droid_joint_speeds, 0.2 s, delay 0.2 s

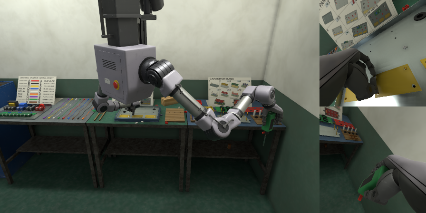R joints 20 43 94 35 -77 14, 554 -532 1063, 0 0 -100, 98 -21 0, 35, tips 16 21 124, 23 71 126, 5 71 125, -13 68 121, -32 65 109. L joints -11 23 91 -10 -68 70, 365 503 810, -7 -2 -100, -49 -87 5, 0, tips 15 -34 109, 21 -54 110, 5 -44 68, -11 -41 61, -27 -39 54. Torso joints 552. Base. Camera -552 -862 1599, 62 68 -40, 74 -68 -1

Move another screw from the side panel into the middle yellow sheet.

[0.00, 0.00, 0.00, 0.00, 0.00, 0.00, 0.79, 0.000, 0.000, 0.000, 0.000, 0.000, 0.000, 0.000, 0.000, 0.000, 0.000, 0.000, 0.000, 0.000, 0.000, 0.000, 0.00, 0.00, 0.00, 0.00, 0.00, 0.00, 0.90, 0.000, 0.000, 0.000, 0.003, -0.006, 0.000, 0.000, 0.000, 0.007, 0.000, 0.003, 0.006, 0.000, 0.001, 0.006, 0.000, 0.000, 0.000, 0.00]
